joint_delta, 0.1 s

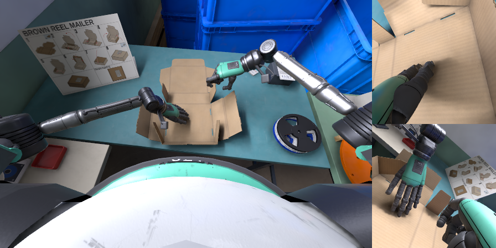R joints 45 41 -53 76 106 -67 -76, 477 -133 144, -1 22 -97, 1 98 22, 27, tips 16 18 106, 16 76 107, 6 44 74, -10 40 66, -22 39 60. L joints 41 40 -77 99 50 -56 -3, 364 83 20, -11 26 -96, -45 85 29, 30, tips 55 -104 74, 27 -143 97, 4 -153 102, -18 -145 97, -40 -123 85. Torso joints 389. Base. Head 0 63. Camera 66 0 627, 44 0 -90, 0 -100 0

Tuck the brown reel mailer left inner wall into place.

R560419489337470477463499t500500500i500499500m500500500r500500500l500500500 L514462481449512439495485t500500500i500500500m503527522r500500499 T499
